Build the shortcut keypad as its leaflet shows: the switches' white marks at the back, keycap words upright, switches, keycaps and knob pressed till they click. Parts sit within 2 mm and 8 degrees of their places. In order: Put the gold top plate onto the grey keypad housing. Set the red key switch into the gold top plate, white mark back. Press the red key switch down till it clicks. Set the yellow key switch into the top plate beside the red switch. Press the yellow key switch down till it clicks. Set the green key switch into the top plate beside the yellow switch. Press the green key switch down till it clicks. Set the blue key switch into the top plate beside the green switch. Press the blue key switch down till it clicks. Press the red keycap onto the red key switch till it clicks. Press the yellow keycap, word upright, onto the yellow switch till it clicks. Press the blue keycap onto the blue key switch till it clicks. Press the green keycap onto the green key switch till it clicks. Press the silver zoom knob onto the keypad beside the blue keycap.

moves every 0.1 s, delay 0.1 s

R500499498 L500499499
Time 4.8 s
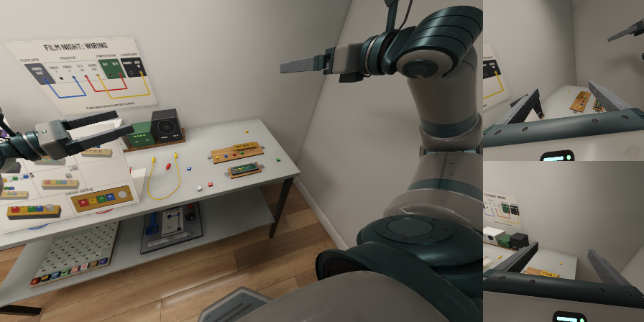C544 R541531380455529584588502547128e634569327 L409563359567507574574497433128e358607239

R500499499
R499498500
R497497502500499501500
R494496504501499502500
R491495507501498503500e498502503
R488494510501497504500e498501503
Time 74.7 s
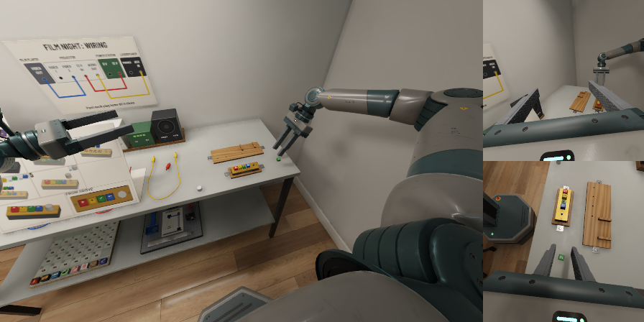C544 R541623393454588485469500595040e624546338 L409563358567507574574497433128e358606239

hold
R500501499
hold
hold
hold
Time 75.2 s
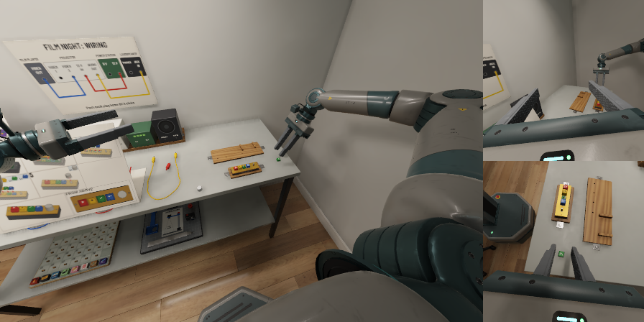C544 R542625394455588485469500595040e624547338 L409563358567507574574497433128e358606239

R499505498500505500485
R499512497500510500500
R500519497500511500500
R500523498500509500500
R500521498
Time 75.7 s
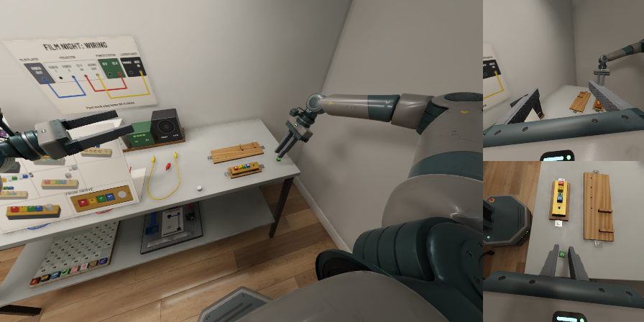C544 R542629393454588489478500598025e626548337 L409563358567507574574497433128e358606239

R500518499
R500512499
hold
hold
R499500499
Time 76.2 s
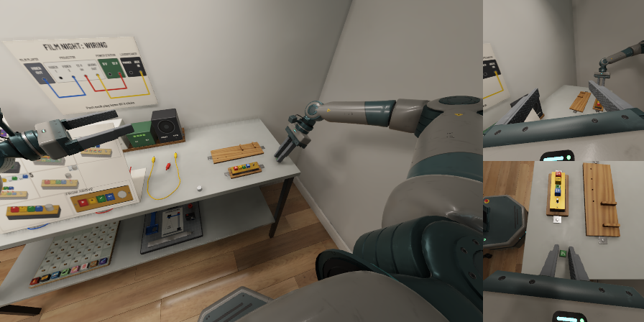C544 R542635393453588490481501598025e626550337 L409563358567507574574497433128e358606239

hold
hold
hold
R500499499500500500476
hold
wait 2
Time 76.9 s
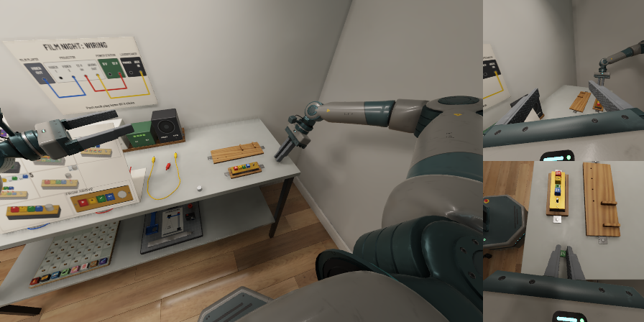C544 R542635393453588490481501598015e625550337 L409563358567507574574497433128e358606239

R500496498
R499484498
R495470497
R481461491501498499500e496487503
R464460484500497499500e489483509
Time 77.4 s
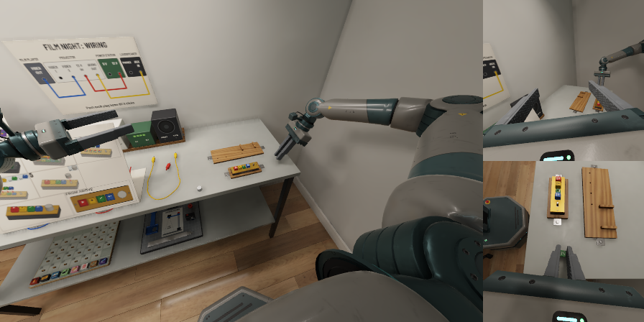C544 R541630393453588491481500598015e626549336 L409563358567507574574497433128e358606239

R447469476500496500500e481483516
R437481472500495500500e472485523
R433491470500495500500e467487526
R432497469500495500500e464488527
R434501470500496501500e462491527
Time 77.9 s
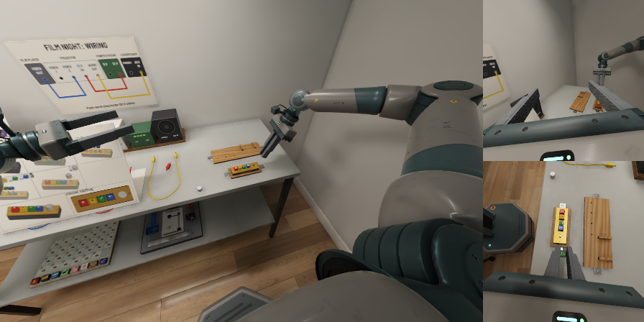C544 R520621384455589488475500597015e619544342 L409563358567507574574497433128e358607239

R440504473500496501500e461494526
R455509479e469497520
R471512486500498501500
R485512493
R494508496
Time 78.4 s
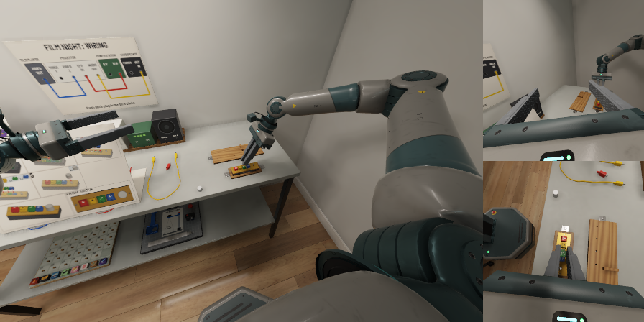C544 R501625375455588486471500596015e606541350 L409563358567507574574497433128e358607239

R498505498
hold
hold
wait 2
R500502499
R500504499
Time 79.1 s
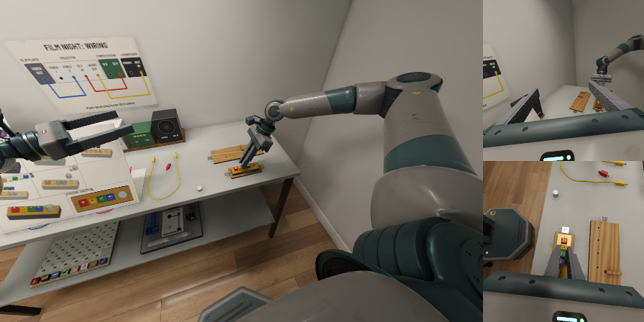C544 R499627375455588486471500596015e605542351 L409563358567507574574497433128e358607239

R500505499
R500505499
R500506499
R500506499
R500506499
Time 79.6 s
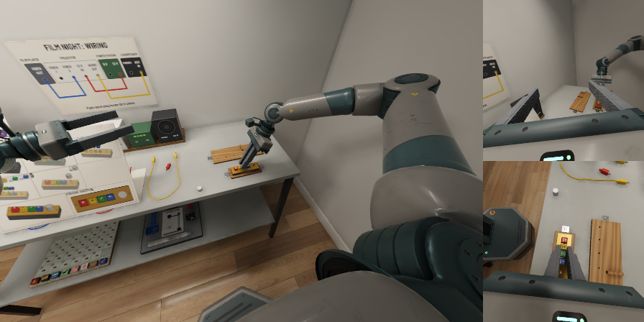C544 R499629375455588486471500596015e604543352 L409563358567507574574497433128e358607239

R500506499
R500507499
R500508499
R500508498
hold
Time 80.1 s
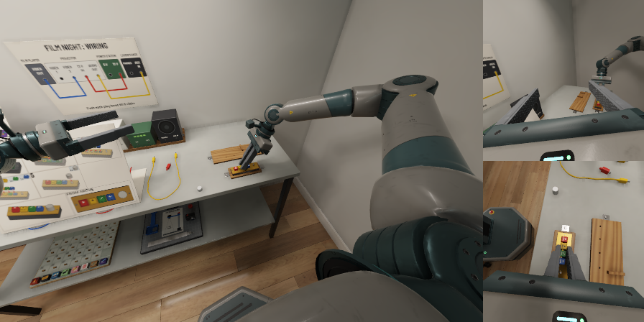C544 R499630375455588486471500596015e604544352 L409563359567507574574497433128e358607239

hold
R500504498
R500500498500500499510
R500499498500500499507
hold
hold
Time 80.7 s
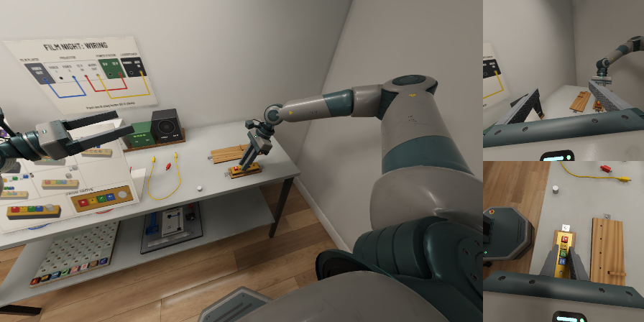C544 R499630374455588486471500596025e604544352 L409563359567507574574497433128e358607239

R500495498
R495487496500502500500
R488478493500505500508
R472476484500509500500e483479506
R457479475500512500500
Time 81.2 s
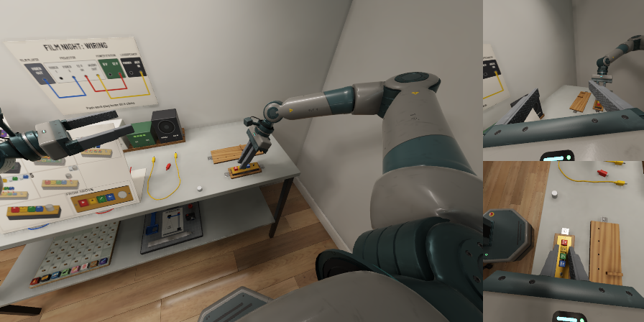C544 R497626373455588488474500597030e604542352 L409563358567507574574497433128e358607239

R445487468500514500500
R440492465500514500500
R438496464500515500500
R438498464500515500500e434478518
R438502463500515501500e428482516
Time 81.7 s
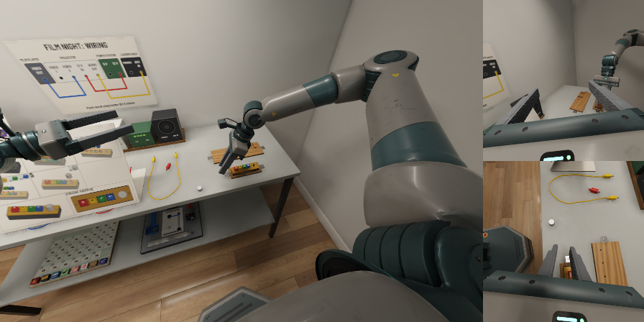C544 R476622361454589496493500600030e589532357 L409563358567507574574497433128e358607239

R441507465500515501500
R450519470500514501500
R463529477500512501500
R478533486500509501500
R490529493500505501500e479522506
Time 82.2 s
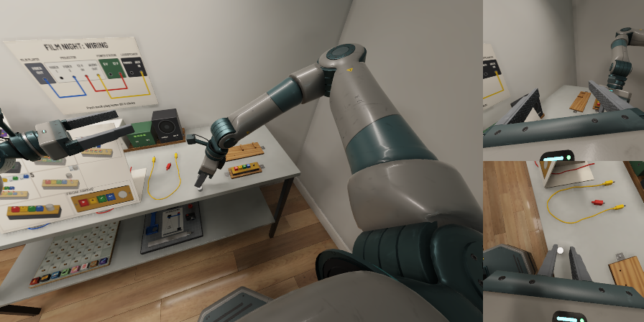C544 R456629350455589505511500599030e563530363 L410563358567507574574497433128e359607239

R497519497e489515503
R500510499e496509502
Re498505501
hold
hold
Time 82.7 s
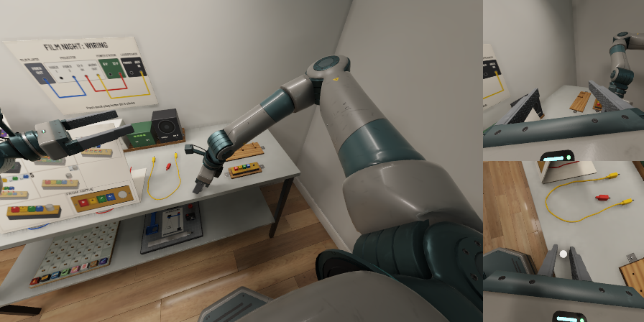C544 R454635348454589507514500599030e558536364 L410563358567507574574497433128e358607239

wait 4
R502499499
hold
hold
R501500500
hold
hold
R501499499500500500470
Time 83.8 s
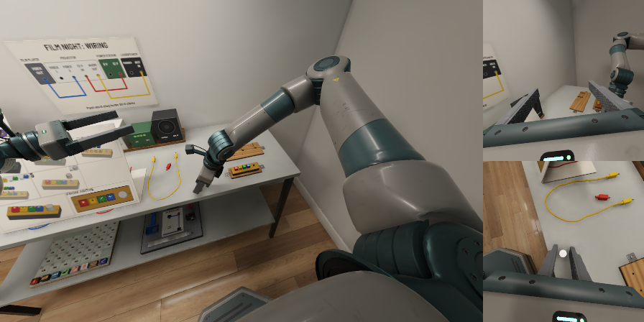C544 R454635349454589507514500599030e558536364 L410563358567507574574497433128e358607239

hold
hold
hold
R501492499500499500500
R501480500500498500500
R509467504500496500500
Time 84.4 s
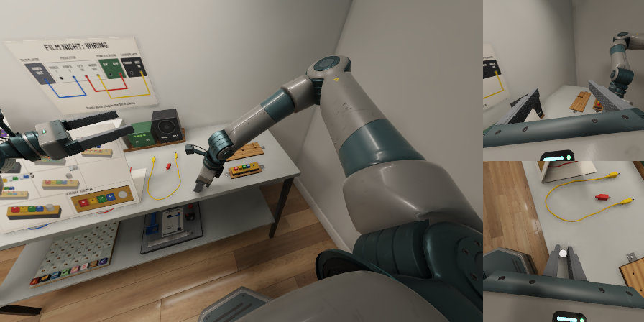C544 R454635349454589506514500599019e558536364 L410563358567507574574497433128e358607239

R522459510500492500500
R537462517500489500500e549473487
R550472524500488500500e560484485
R558484528500488500500e565498484
R561492530500487500500e565512484
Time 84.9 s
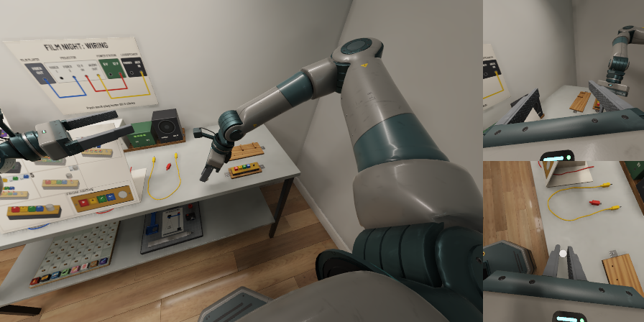C544 R464622354454589502504500600019e572527361 L410563358567507574574497433128e358607239

R562497530500487500500e563518483
R563499530500487500500e558523482
R563499531500487500500e553524481
R564500531500487500500e548523480
R561501529500487500500e539521482
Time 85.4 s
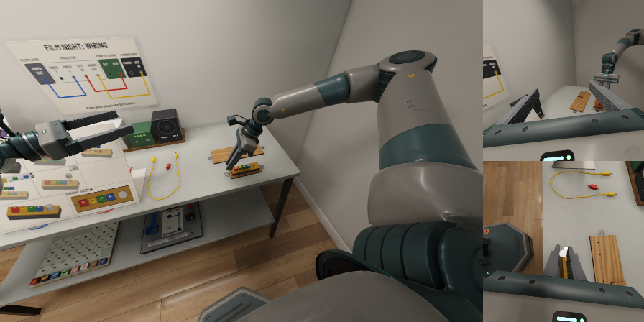C544 R488620366454588494487500599019e598533353 L409563358567507574574497433128e358607239

R557504527500488500500e532518484
R546508521500490499500
R532512515500492499500
R518513508
R508511503
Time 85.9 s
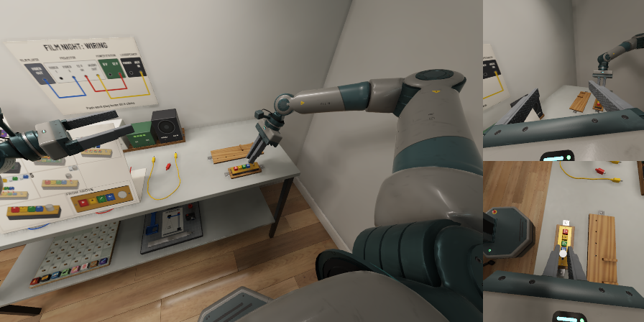C544 R508622377455588486472500596019e611540347 L409563358567507574574497433128e358607239

hold
R501503499
R500501499
hold
hold
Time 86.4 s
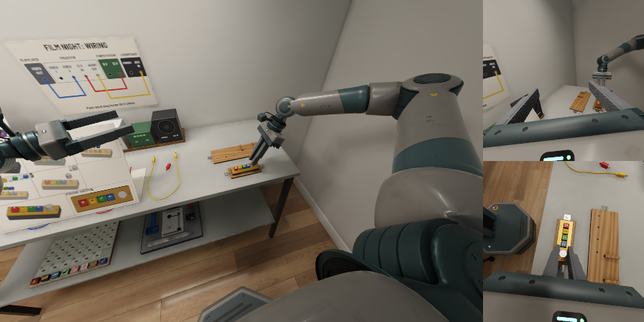C544 R510626378456589486470500595019e611541347 L409563358567507574574497433128e358607239

hold
hold
hold
R499499498
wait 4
R500500499
R500501499
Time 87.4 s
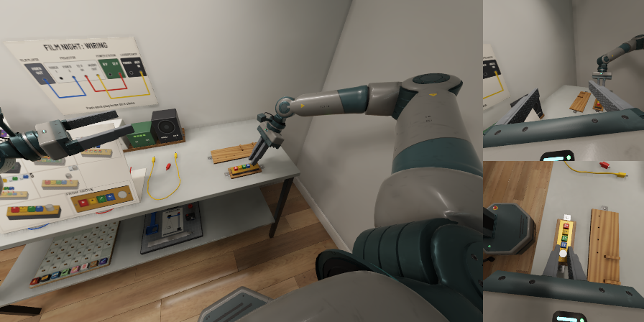C544 R510626378456589486470500595019e611541347 L409563358567507574574497433128e358607239

R500503499
R500503499
R500503499
R500503499
hold
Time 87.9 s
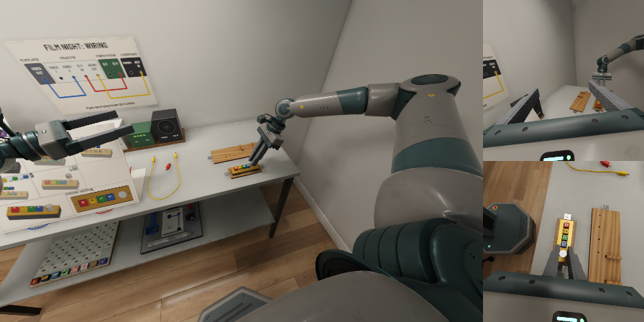C544 R510627378456589486470500595019e611542348 L409563358567507574574497433128e358607239

hold
hold
hold
R499501499
R500504499
R500506499
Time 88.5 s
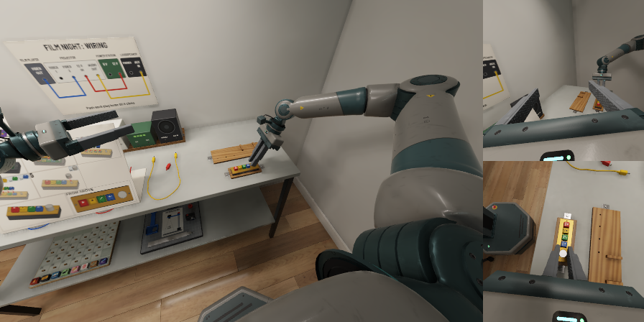C544 R510628378456589486470500595019e611542348 L409563358567507574574497433128e358607239

R500507499
R500506499
R500507499
hold
hold
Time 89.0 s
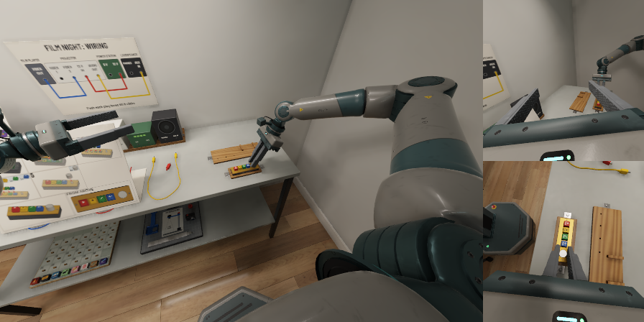C544 R510630379456588486470500595019e611543348 L409563359567507574574497433128e358607239

hold
R499503499
R499500499500500500510
R499499499500500500508
hold
hold
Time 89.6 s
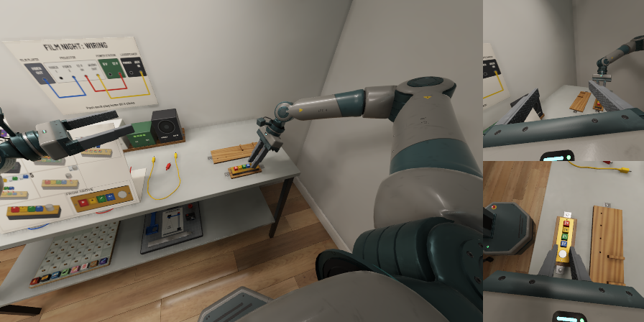C544 R510630378456588485470501595027e611543348 L409563359567507574574497433128e358607239

R501495498
R501485498
R501472499500500500540
R501454499500500500540e503482495
R503442498500500499532
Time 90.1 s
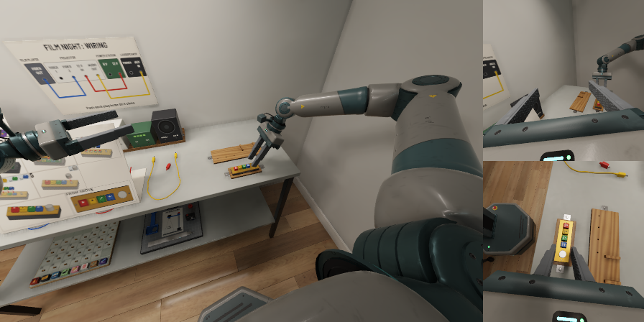C544 R510625378456588486470500595053e611542347 L409563358567507574574497433128e358607239

R508439498
R513446497
R518463498
R519480498
R515492498500500500500
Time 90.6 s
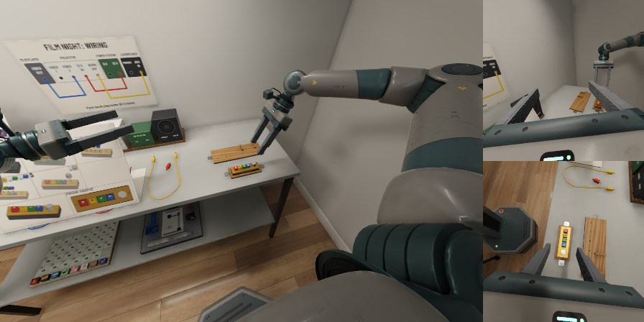C544 R515605378456589486470500595067e616536343 L409563358567507574574497433128e358606239

hold
hold
hold
R500499499
hold
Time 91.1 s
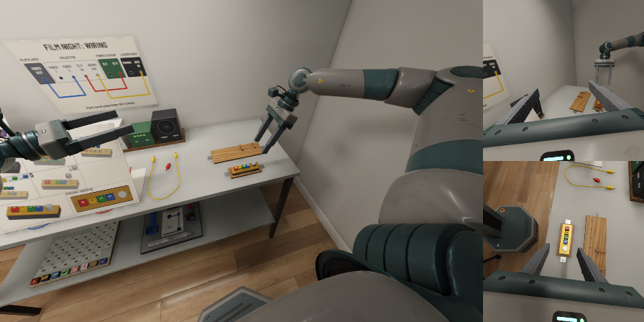C544 R517604378456589486470500595070e619536341 L409563358567507574574497433128e358606239

hold
hold
hold
hold
hold
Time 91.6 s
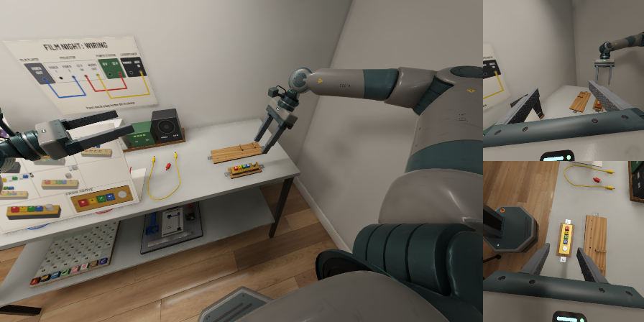C544 R517604378456589486470500595070e618536341 L409563358567507574574497433128e358606239

hold
hold
hold
hold
hold
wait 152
done
